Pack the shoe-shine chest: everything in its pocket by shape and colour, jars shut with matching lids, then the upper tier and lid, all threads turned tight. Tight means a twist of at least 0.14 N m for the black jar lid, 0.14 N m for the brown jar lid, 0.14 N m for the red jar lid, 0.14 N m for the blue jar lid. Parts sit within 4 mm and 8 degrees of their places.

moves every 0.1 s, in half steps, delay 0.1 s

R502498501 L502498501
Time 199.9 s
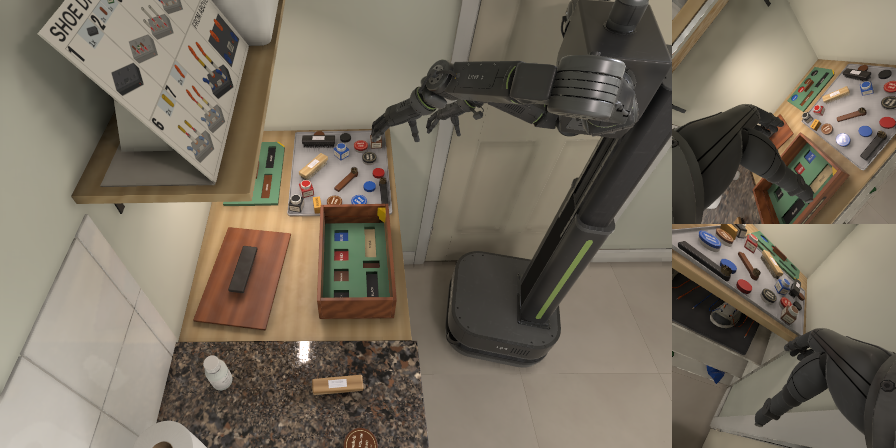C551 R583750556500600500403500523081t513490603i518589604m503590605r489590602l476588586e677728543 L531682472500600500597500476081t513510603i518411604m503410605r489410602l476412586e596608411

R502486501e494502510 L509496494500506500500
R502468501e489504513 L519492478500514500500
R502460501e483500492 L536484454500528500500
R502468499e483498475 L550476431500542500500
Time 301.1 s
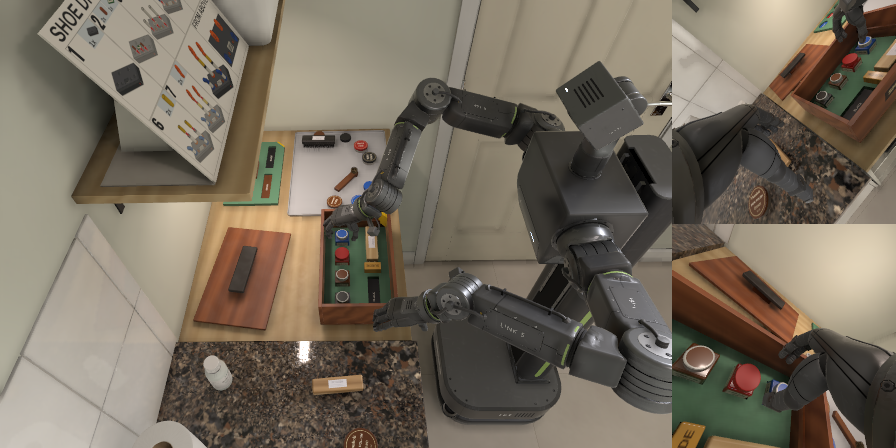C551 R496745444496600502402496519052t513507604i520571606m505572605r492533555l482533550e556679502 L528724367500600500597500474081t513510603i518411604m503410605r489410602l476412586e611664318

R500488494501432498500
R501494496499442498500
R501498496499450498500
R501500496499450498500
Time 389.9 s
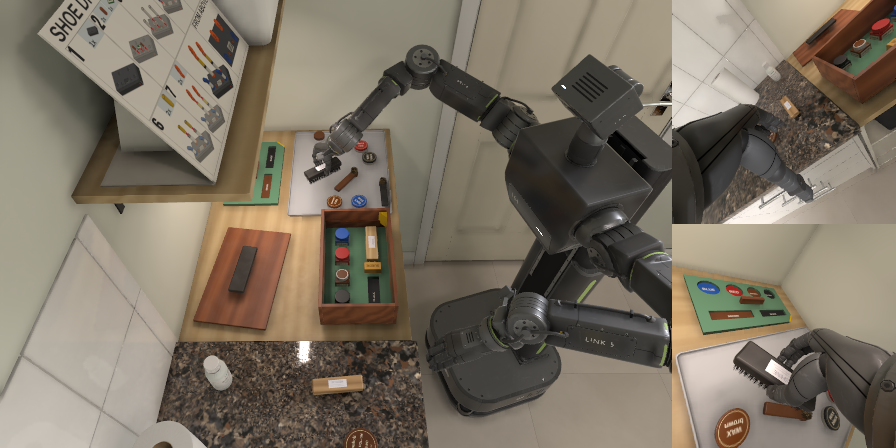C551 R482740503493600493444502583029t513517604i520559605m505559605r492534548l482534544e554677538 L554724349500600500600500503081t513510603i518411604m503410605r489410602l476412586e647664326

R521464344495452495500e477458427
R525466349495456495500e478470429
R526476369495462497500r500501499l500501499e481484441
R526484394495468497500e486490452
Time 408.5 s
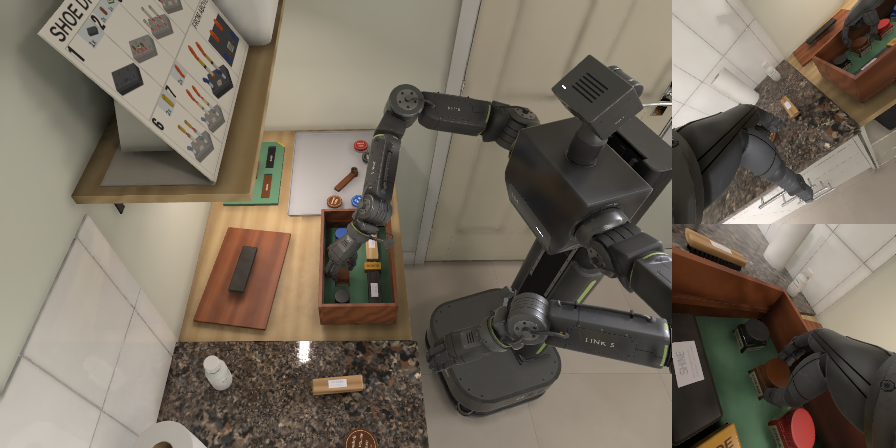C551 R496757422494600495419492441043t513512605i520567606m506567606r491536547l482535543e539684503 L554724349500600500600500503081t513510603i518411604m503410605r489410602l476412586e647664326

R499496502503420497500t499499500r500499503l501498504
R498496501500416500500r500500502l500499503
R497496503498416501500r500501503l500500501
R501498502498414501500l500500501
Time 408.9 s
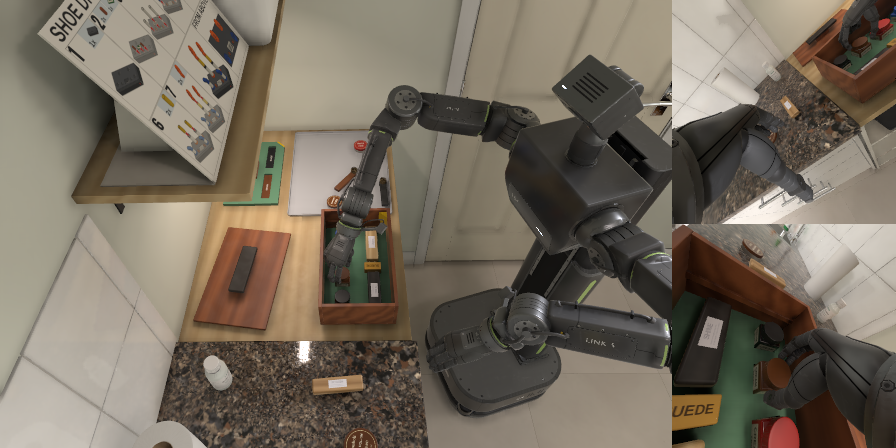C551 R496757422498600497453496412046t513510605i520569606m506569606r492534551l482533548e539687506 L554724349500600500600500503081t513510603i518411604m503410605r489410602l476412586e647664326

R501498504496412501500r500501503l500500501
R502498501496412501500r500500502
R502498501496412501500l500500501
R504500501498416501500e499532424
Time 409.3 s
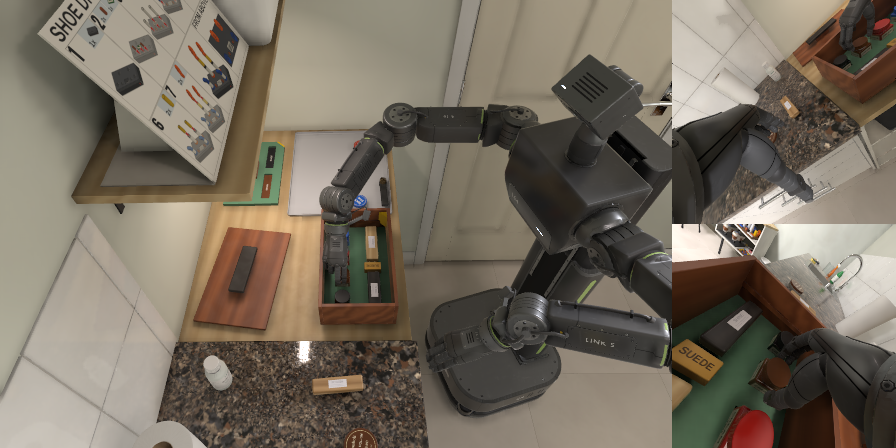C551 R496756422500600495501495400046t513510605i520569606m506569606r492535555l481534549e538701506 L554724349500600500600500503081t513510603i518411604m503410605r489410602l476412586e647664326

R504500501498430501500r500499501l501500501
R502498501500446500500t500504500i500496500m500495500l501499501
R502500501t500505500i500495500m500494500
R502502501t500505500i500495500
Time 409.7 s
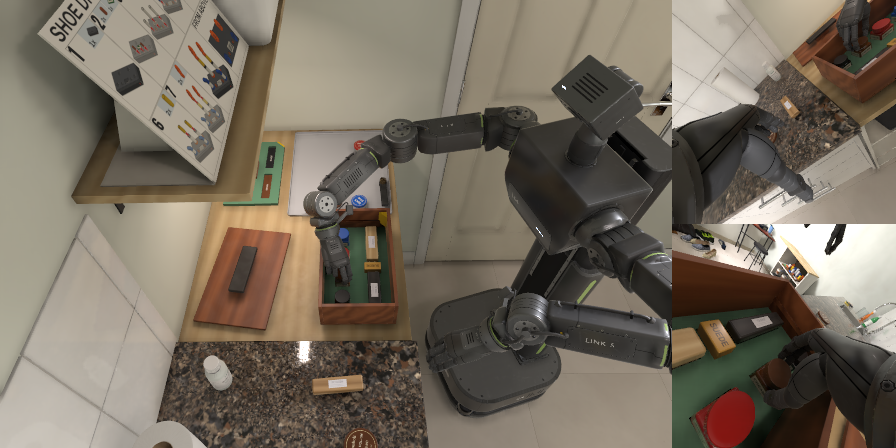C551 R496756422503600495539494408043t513511605i520567606m505567606r492534556l482533550e538705494 L554724349500600500600500503081t513510603i518411604m503410605r489410602l476412586e647664326

R503502503501496502500t500504500i500494500m500499499
Rt500504500i500499500
Ri500498499m500497499
R501500504500504500500t501510498i499494499m500492499r500500498l500500499
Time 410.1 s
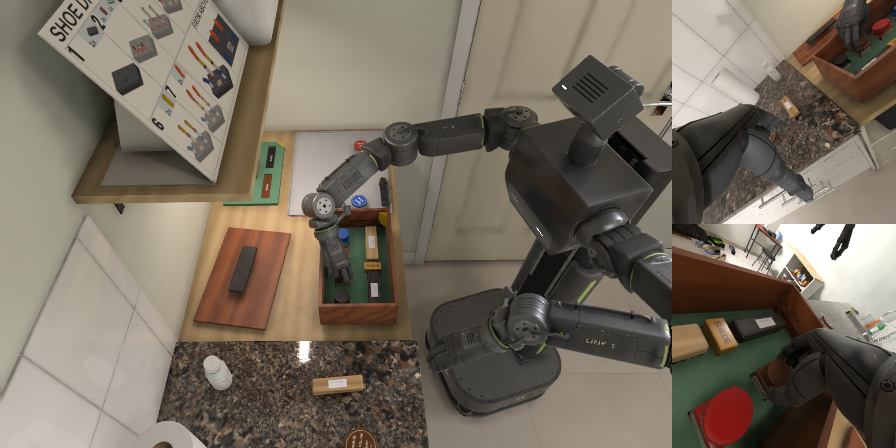C551 R496757421502600495542495409036t513516605i520564606m505565605r492534556l482533550e538705491 L554724349500600500600500503081t513510603i518411604m503410605r489410602l476412586e647664326

R501500504500518500500t501517496i499489498m500488497l500500498
R501500504500536500500t502519495i499489498r500500497l501500498e499488544
R501500504500560500500t502520495i499488498m499487497l501500498
R503500503500578500500r500500498l501501498
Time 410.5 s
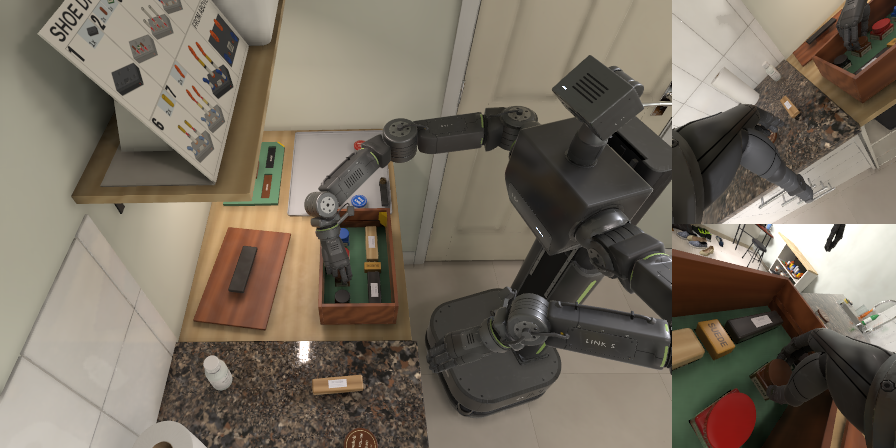C551 R496757421502600496531495405033t513517604i520562605m506563605r492533554l482533548e538705495 L554724349500600500600500503081t513510603i518411604m503410605r489410602l476412586e647664326

R503500503500590500500r500500498
R503500503498594501500r500500498l500500498e504432547
R503500503498594501500
R503500503496592501500t501518496i498490498m500489497r500500498l500500498
